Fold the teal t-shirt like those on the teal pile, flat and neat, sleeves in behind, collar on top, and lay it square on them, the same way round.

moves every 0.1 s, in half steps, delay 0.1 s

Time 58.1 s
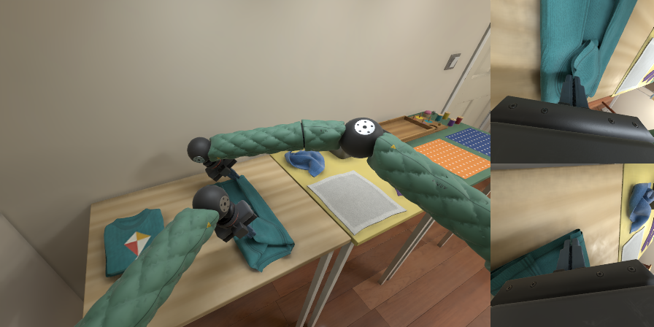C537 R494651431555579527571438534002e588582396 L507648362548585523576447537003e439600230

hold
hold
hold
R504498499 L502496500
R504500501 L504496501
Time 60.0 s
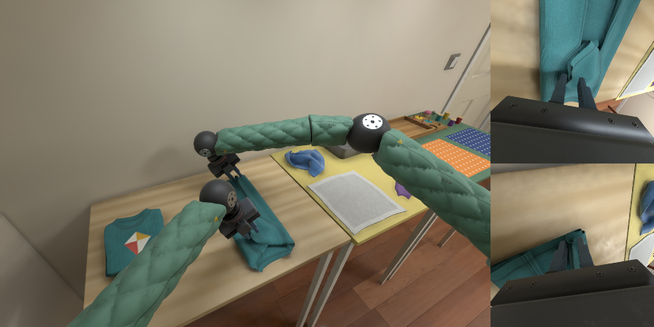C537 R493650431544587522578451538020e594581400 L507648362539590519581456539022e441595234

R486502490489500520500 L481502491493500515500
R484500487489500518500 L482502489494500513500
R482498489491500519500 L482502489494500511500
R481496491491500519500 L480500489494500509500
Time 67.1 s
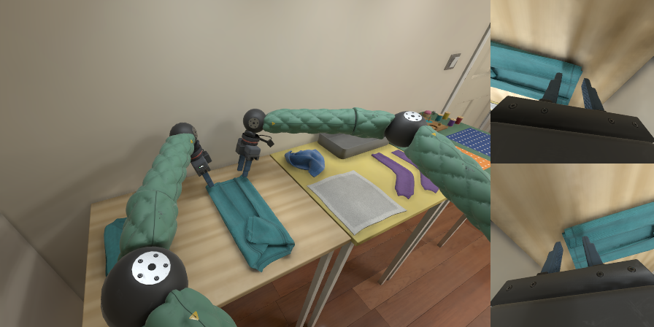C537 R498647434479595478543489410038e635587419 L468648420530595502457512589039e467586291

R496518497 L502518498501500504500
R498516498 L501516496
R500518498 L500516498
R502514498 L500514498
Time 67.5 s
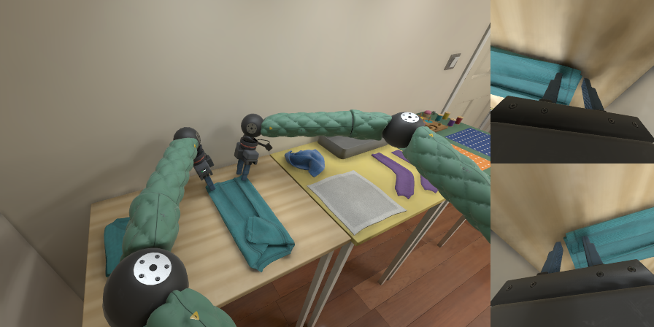C537 R497652434480596479543490410038e633588419 L469652420528596503457510589039e467587291

R500510498 L501512496
R500504498 L501506496
hold
hold
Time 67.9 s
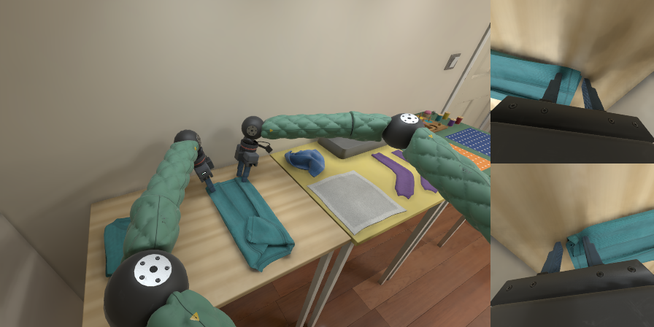C537 R498654434480596480543490410038e633589419 L469654420528596503457510590039e467589291

R501504492498500498496 L501504492496500499495
R504504488496500497490 L504502488496500499489
R504504487 L504504487496500497500
R507504485496500497485 L507502485494500497490
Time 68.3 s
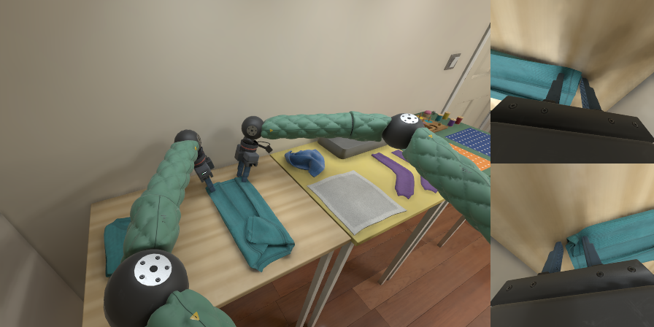C537 R498654434480596479543489410030e633589419 L469654419528596502457511589029e467589291

R505502485 L507502485
R504502487496500497494 L506502489496500499494
R504502487494500497500 L504502488496500497500
R504502488496500497492 L504500488496500497492
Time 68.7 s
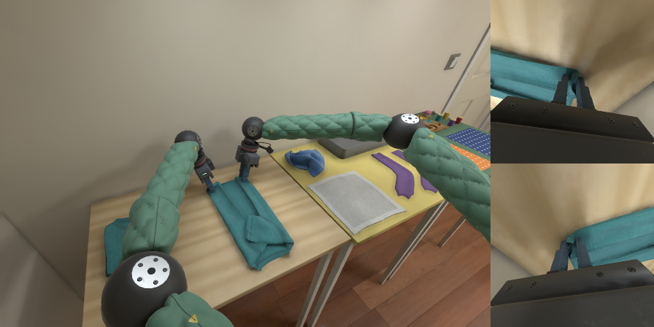C537 R499654432481596477543487410016e634589419 L470654417529596500457514589017e466588291

R502502488496498497492 L504500490498500498492
R502502490498500498495 L503500492498502500500
L503500494
R501502494500500500500
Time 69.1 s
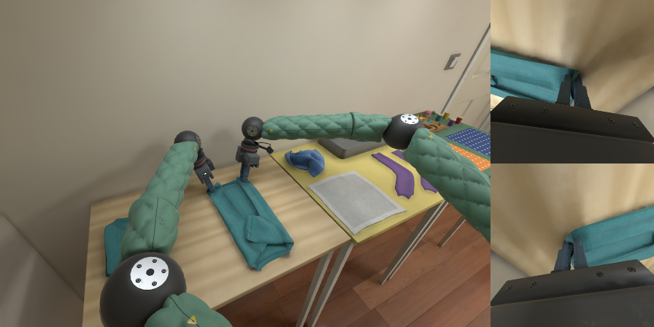C537 R499654430482595475542485411007e634590419 L470654416530595498457515589009e466589290

hold
hold
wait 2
R501496496502500500500 L501494496502500500500
R501490494 L503488496
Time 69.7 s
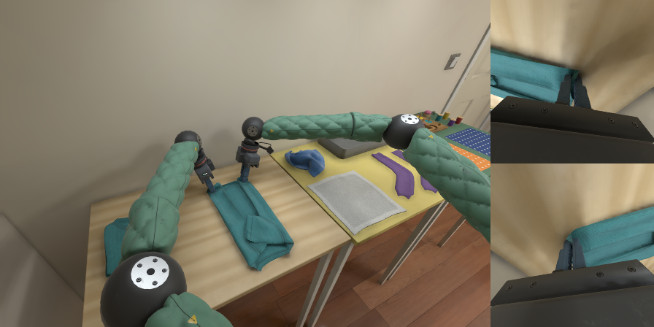C537 R499654430482595475543485411004e634590419 L470654416530595498457515589008e466588291

R501484492504500503500 L503482494504500501495e507500509
R501478492504500503500 L503478492504500501500
R503474492504500503500 L504474490504500503500
R504474490504500501500 L504476490506500503500
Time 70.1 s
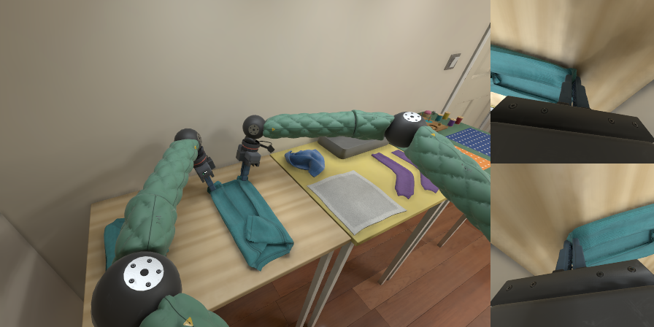C537 R500651429481595477543487411004e635588419 L471651415529596500457513589005e465585288

R504474490506500501500 L504474490
R504472488506500503500 L502470488504500501500
R506468487506500503500e495486495 L506466487506500503500
R509464485506500503500e495484495 L509464483508500503500
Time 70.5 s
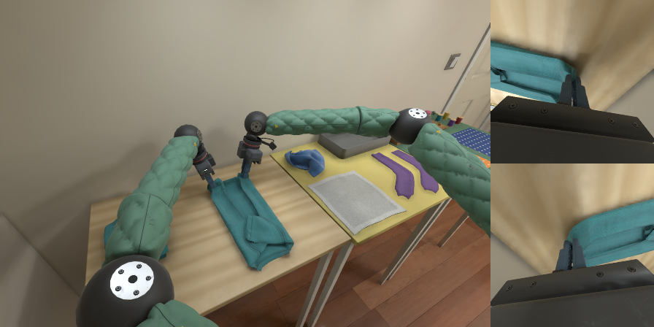C537 R500646428479596481543491410004e637585419 L471645414528596503457509590005e464582285

R509458481506500503500 L508462479506500503500
R510458477506500503500 L508460479506500503500
R510460475506500501500 L512460478506500503500
R512460474506500503500 L512460474506500503500
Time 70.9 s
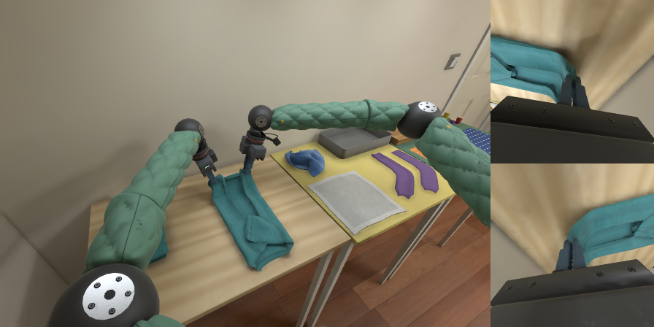C537 R502637424477596485543496410004e641579418 L473637410525596508457504590005e462577279

R513462472506500503500 L513460472508500503500
R513464472508498503500 L513464472508500503500
R513464470510500504500 L513466470508500503500e494486477
R515464468510500504500 L515464468510500504500
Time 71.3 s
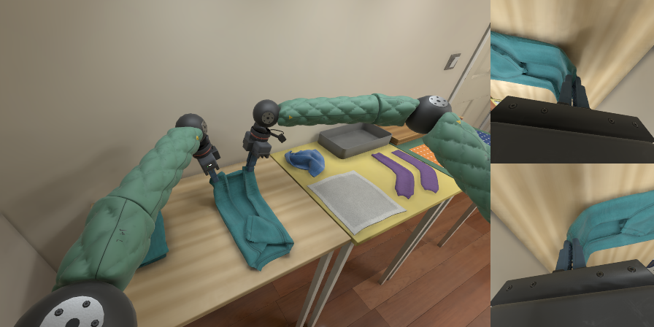C537 R505630418475596490543502410004e645574418 L476630404523596513457498590004e459572270

R518462462509500506500 L518462462510500504500
R518464462509500506500 L519464461510500504500
R519468461510500504500e509480493 L519468461510500504500
R519474459510500504500e507480493 L519472461509500506500
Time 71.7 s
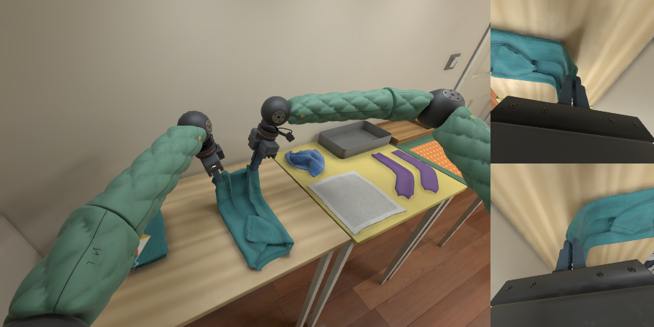C537 R509622411471596497543510410004e651568416 L480623396520596520457490590004e456566260

R519480457509500506500e509484495 L519480459509500506500
R521488459511500506500 L521486457512500504500
R523494457511500506500 L522494455512500504500
R524500453513500506500 L522500453513500506500
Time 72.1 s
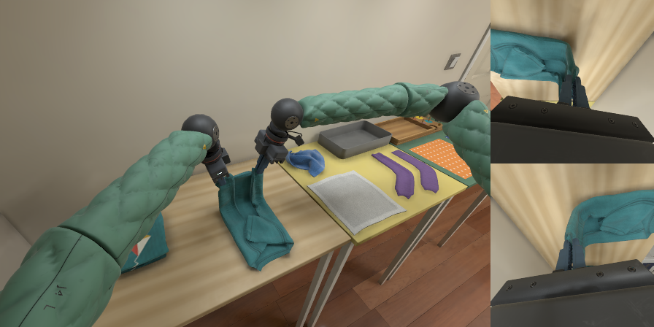C537 R513619402468595505542519411004e656562415 L484619388516595528457481588004e453563249

R524502453515500507500 L524502453513500506500e489500454
R524504451515498507500 L524504451515500507500
R524506451513498506500 L524506451513502508500
R522506453513500506500e501486494 L524506455513502508500
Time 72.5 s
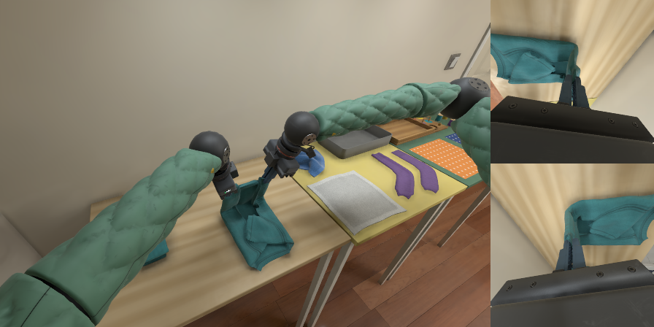C537 R518621391463592515542531414004e660559413 L489620377511592538458470586004e451562235

R522510455513500506500e499482492 L524510455513500506500
R523512457513500506500e497490495 L522512455513500506500
R521512459513500506500 L521512459513500506500
R521518461513500506500 L521516461513500506500
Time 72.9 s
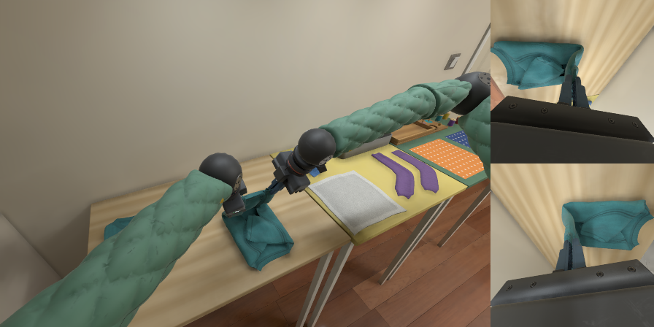C537 R522623382459588524540541418004e662555411 L493623368507588547461459582004e449562224

R520522463513500506500 L520522463513500506500
R520526467511500506500 L518526464511500506500e494514473
R518528466511500506500 L518530466511500506500e494514477
R515530468511500506500 L517530470511500506500e491520480
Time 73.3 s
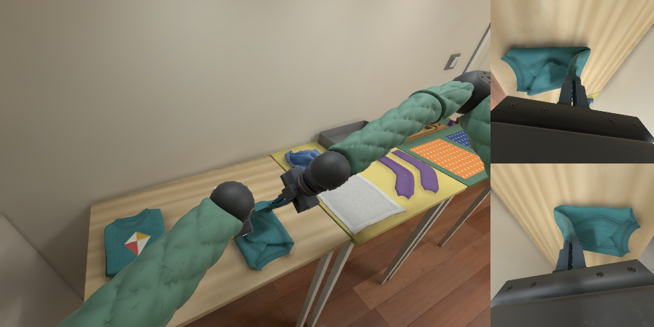C537 R526629374455583532538550422004e662554411 L497629360503583555463450578004e447564215

R515530470513500506500 L517530472511500506500e491522482
R514530476511500506500 L514528474512500504500e492524485
R514526478510500504500 L512526478510500504500
R513524480508500503500e476506500 L511526480508500503500
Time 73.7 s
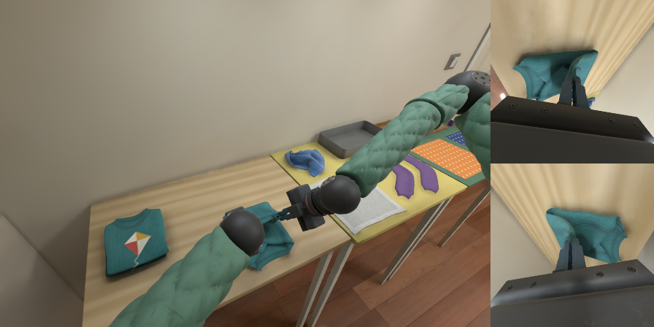C537 R529636368451578539535558427004e658554411 L500635354500578562465442573004e446568209

R511524482506500503500e476508500 L511524482506500503500
R511524484504500503500e477512502 L511522484506500503500
R510520486504500503500 L510520486504500503500
R510520487506500503500 L510520487504500503500
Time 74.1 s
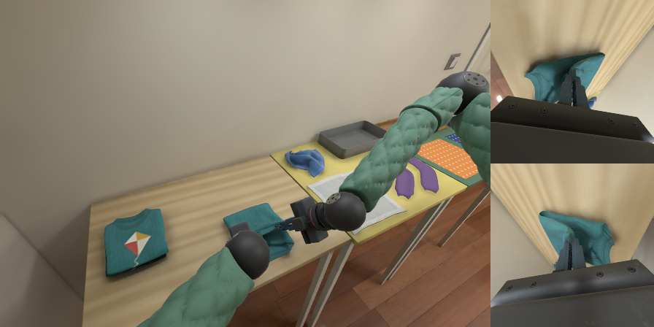C537 R531641364450576542534562429004e654555411 L502641350499576565466438571004e444572206

R508520489506500503500 L508520489504500503500
R506520489 L508518491506500503500
R508518491504502501500 L508516491
R507514493504500503500 L508516491504500503500e497512506
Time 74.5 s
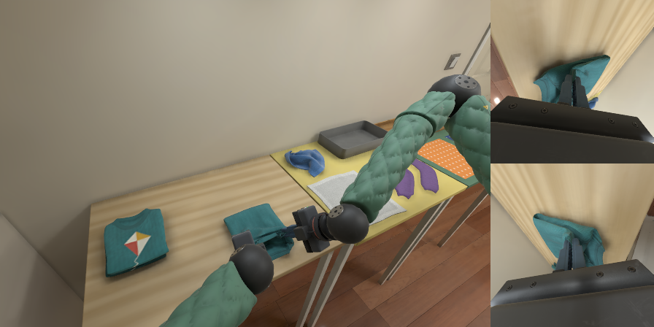C537 R532646362449574544533564431004e650557411 L503646348497573568467435569004e443576205

R505506495502500502500
hold
hold
R502498500
hold
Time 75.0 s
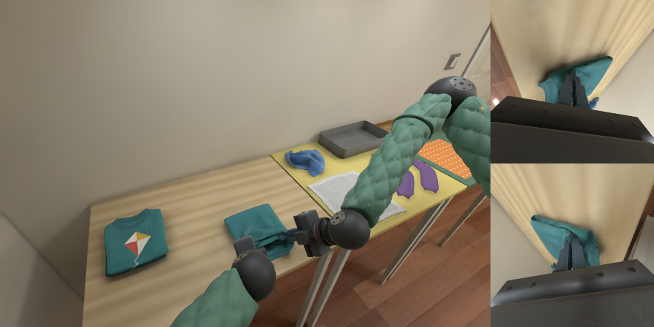C537 R532648361449573545533566432004e648558412 L503648347497573569467434568004e443577204

hold
R504498501
R506498501 L504498501
hold
L504496501
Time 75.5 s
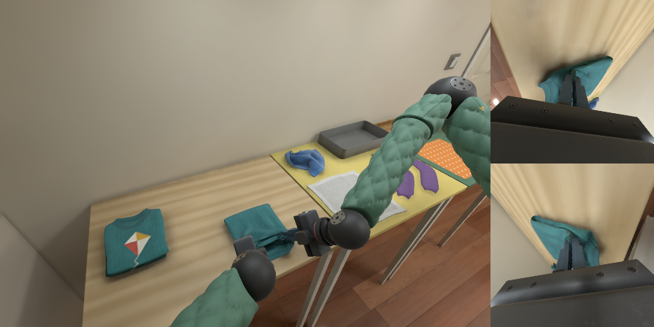C537 R532648361449573545533566432004e648558412 L503648347497573569467434568004e443577204

hold
hold
hold
R502496500500500500520 L502496500500500500520
R499494504498500500500 L501494504498500500500
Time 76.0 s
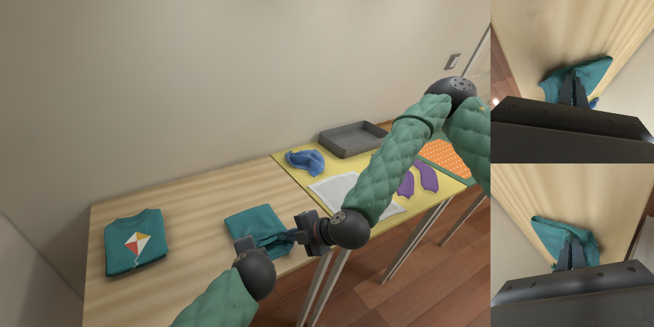C537 R532648361449573545533565432004e648558412 L503648347497573569467434568004e443577205

R499490506496500497500 L499490508496500499500
R501490506494500497500 L499490506494500497500
R501492504492500497500e508500501 L502492502492500497500
R502496500488500496500e508502501 L504496499489500494500
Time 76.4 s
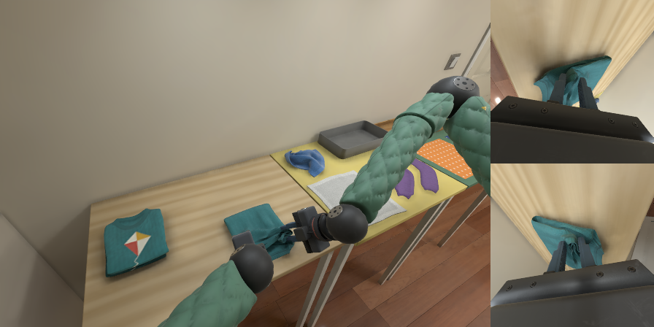C537 R532647363450575543534562430024e650558412 L503646348498575566466437570024e443575206

R503498494485500493500 L505500497485500493500
R506502491483500491500 L505502493481500491500
R508504487481500491500 L508504487481500491500
R510506486481500491500 L511504484481500491500
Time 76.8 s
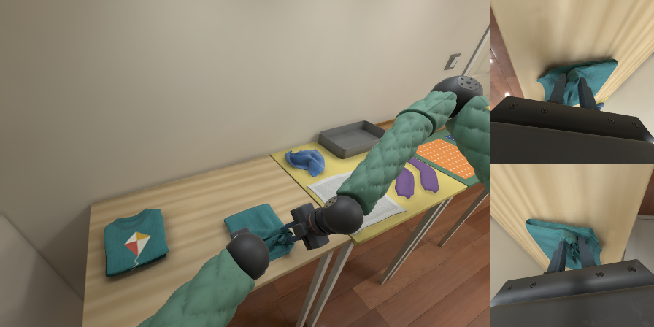C537 R532647361454582534537552423024e652558412 L503647347503582557463448577024e444572208

R511504482479500491500 L511504482479500491500
R511504482479500491500 L511504482479500491500e503490519
R513506482479500491500 L513504482479500491500
R513504480481500491500e503514507 L513504480481500491500
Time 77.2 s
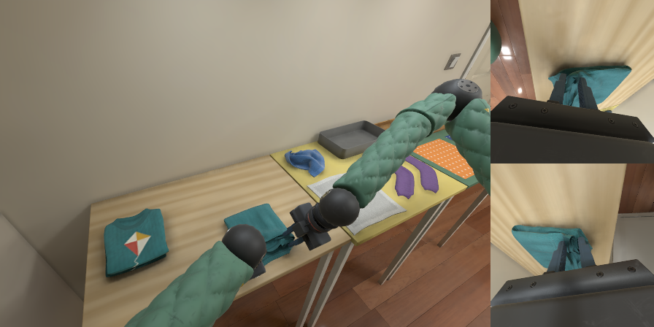C537 R534649358461590521540537416024e655561414 L505649343509590544460463584024e445570210

R514502478481500491500e501514506 L514504478481500491500
R512502476479500491500e501518508 L512502476479500491500
R512502476479500491500 L512502476479500491500
R513502480481500491500 L513500480481500491500
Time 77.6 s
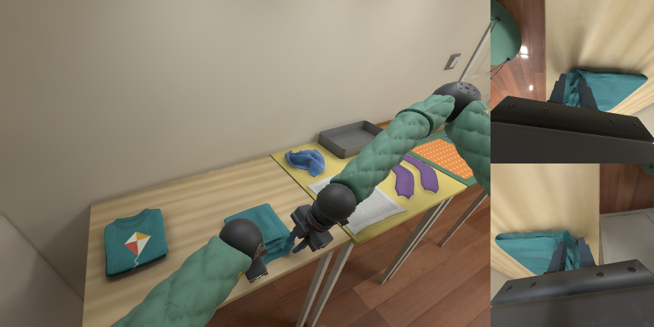C537 R537650353467594507542521412024e656563415 L508650339515594530457479588024e445569212

R511498482483500491503 L511496484483500493503
R509490483485498493500 L510490486485500493500
R508482487487498494506 L509484485487500494506
R508476489489500494500 L508476487487500494500
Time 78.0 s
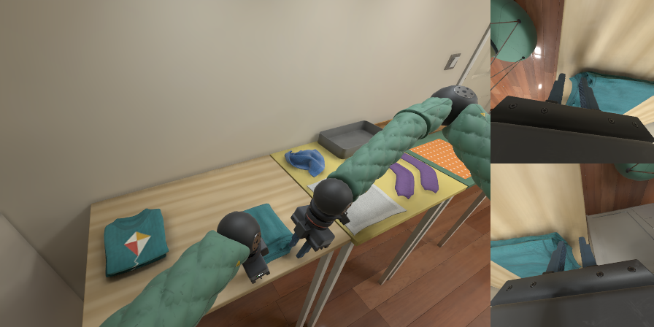C537 R538649349473596495544508410030e657566416 L509649335521596518457493590030e445569214

R508474489489500494500 L508472491489500494500
R505482493492500497500 L505482495
hold
hold
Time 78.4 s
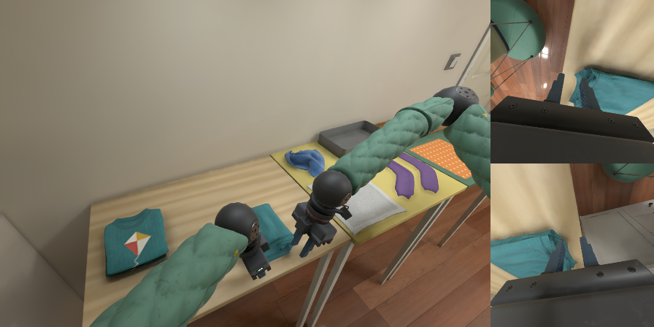C537 R539646347476596489544500410030e659567416 L510645333524596512456500590030e446568214

R499486508498500500505 L495484505498500500505e504494515
R497474518498500500511 L490472514496500499510
R498468524498500500500e510502502 L489468520496500499500
R495470528496500497511e508500501 L488470522496500497506
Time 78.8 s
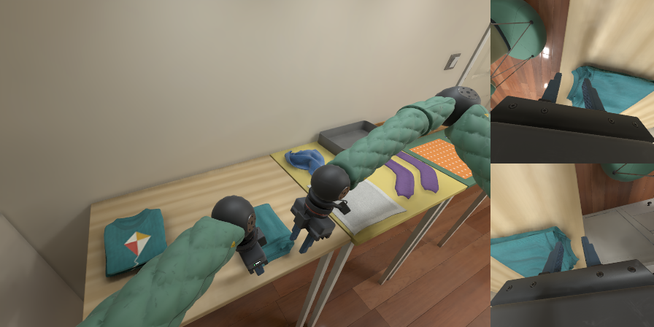C537 R539642350476596488544499410041e660567416 L508642335524596510456501590040e447566215

R493470529 L484470524
R491472529496500499503 L482472525496500499503
R489474533496500499500 L483474530496500499500
R488480537496500497500 L482480534496500497500
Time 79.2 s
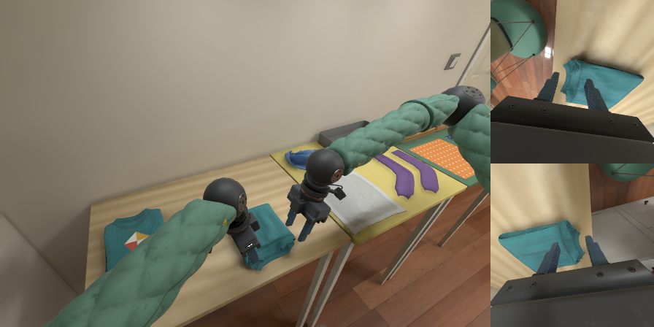C537 R537637356478596485543496410049e663566416 L505636341526596508457505590049e447565219

R486486538496500497500 L482486538496500497500e503500543
R483492540496500499500 L481492539496500499500e504500547
R481496541496500499500 L481496541496500499500e504504551
R481498543496500497500 L481498541e504508551
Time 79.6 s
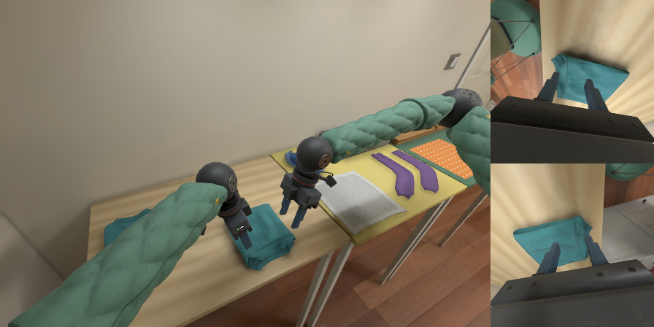C537 R533634365479596482543492410049e663569417 L500634350527596505457508590049e448564226

R479500543 L481498543498500500500e504510551
R479502543498500500500 L479500543496500499500e505512556
R481502543496500499500 L478502545e505514556
R481504543 L478504545498500498500e505516556
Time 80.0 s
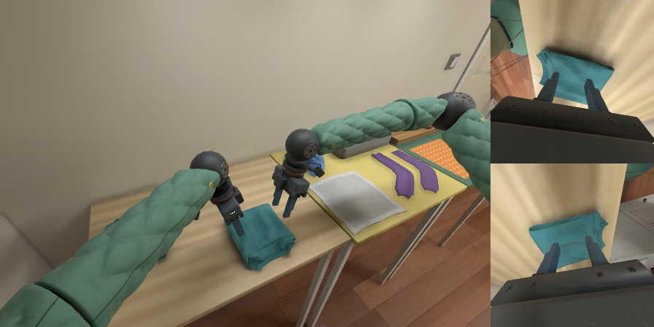C537 R528635375480596479544489411049e661571418 L495635360528596502457511590049e449564235

R479506543498502498500 L481506541498500498500
R479506543 L479506539498500500500
R482508538498500500500 L482508538498500500500
R485508532e477514502 L484508534
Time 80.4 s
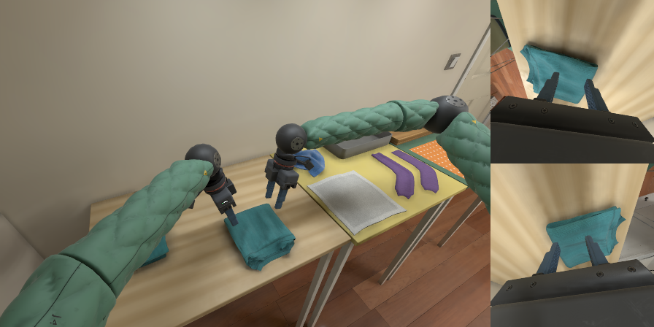C537 R523637385482596477543487411049e658574419 L491637369530596500457513589049e451566244

R491504519 L491504521
R497498504500500500500 L497500504500500500500
L501496496
hold
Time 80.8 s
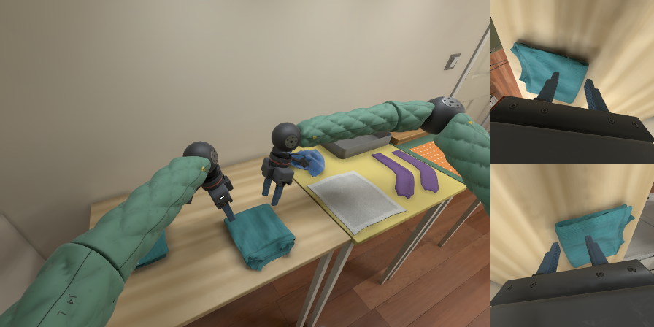C537 R522638389482595476543486411049e657575419 L489638373530595499457514589049e451568249

hold
hold
R500496498
R498496498 L500498498
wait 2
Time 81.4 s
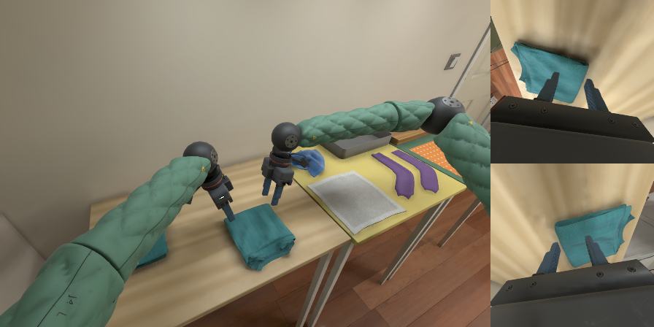C537 R521638389482595476543486411049e657575419 L489638373530595500457514589049e451568249

hold
R498504502 L502504502
R495512505498500500495 L501512508498500500495
R490518509 L500518512496500499500
R488522510496500497497 L500522512496500499492e505516533
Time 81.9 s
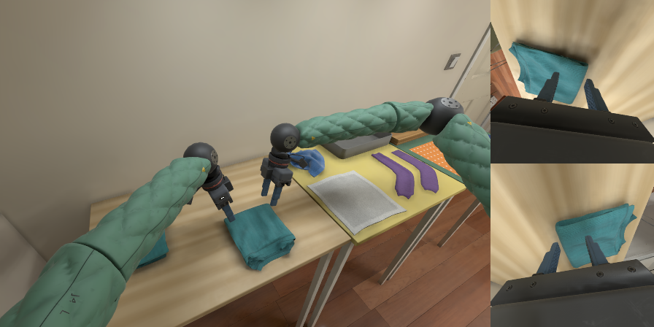C537 R521640389482595476543486411044e656576420 L489639374530595499457514589049e452569250

R490524509 L502522512498500498500e505518533
R491522507496500499500 L502522511498500498500
R493522505496500499500 L501522506496500499500
R496524501496500497500 L501524504496500499500
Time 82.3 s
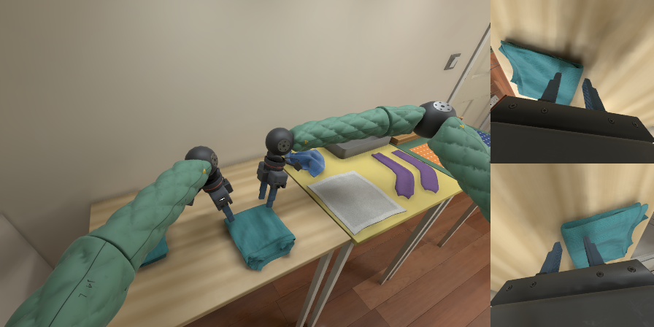C537 R518645392483595473543483411041e653580420 L489645377531595497458517589041e452571255

R498522500 L502522502496500497500
R500520498498500500500 L500520498
R500516498496500499500 L500518498498500500500
R502514498 L502514498496500499500
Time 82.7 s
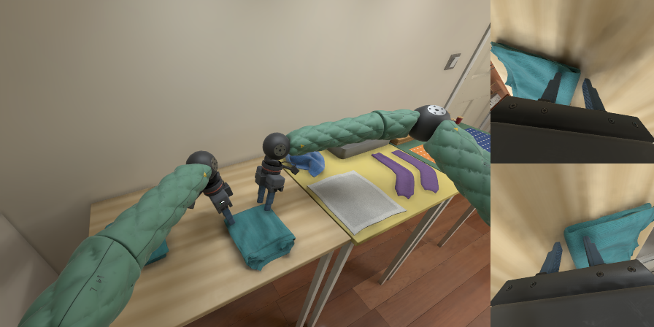C537 R518651392484594471543480412041e652583421 L489650378533594494458520588041e452574257

R500510498498500498500 L502510498
R500508498 L500508498
R500504498498500500500
hold
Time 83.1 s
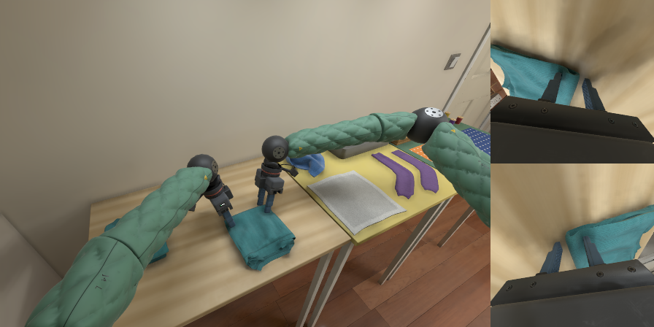C537 R518653393485594470542478412041e651585421 L489653378533594492458522588041e452576259

hold
R503504492494500497493 L501502494492500497493
R504504488489500494487 L504502488487500494487
R506504487487500494500 L506502487487500494500
